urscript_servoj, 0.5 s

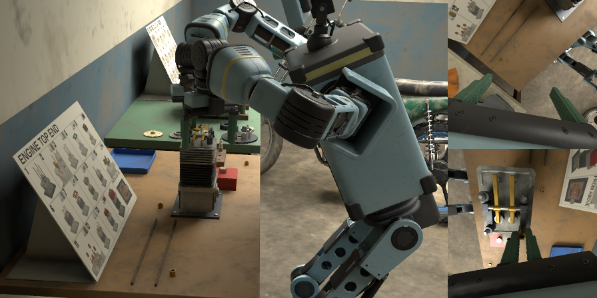R joints 149 14 -119 97 121 -69 143, 474 -42 246, 0 0 -100, 96 27 0, 13. L joints 143 70 -94 122 -71 103 -5, 389 332 316, 0 0 -100, -86 -51 0, 110. Torso joints 411. Base. Camera 292 1693 760, 4 -95 -32, -100 -6 3
servoj([2.6023, 0.2419, -2.0793, 1.6999, 2.1194, -1.2034, 2.5043]) # right
rq_move(224) # right
servoj([2.4937, 1.2233, -1.6400, 2.1256, -1.2365, 1.7965, -0.0950]) # left
rq_move(0) # left
set_torso([0.411])
set_base([0.000, 0.000, 0.0000])

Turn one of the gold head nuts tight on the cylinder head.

servoj([2.6058, 0.2410, -2.0799, 1.7020, 2.1227, -1.2017, 2.5243]) # right
rq_move(197) # right
servoj([2.4934, 1.2240, -1.6403, 2.1264, -1.2367, 1.7961, -0.0949]) # left
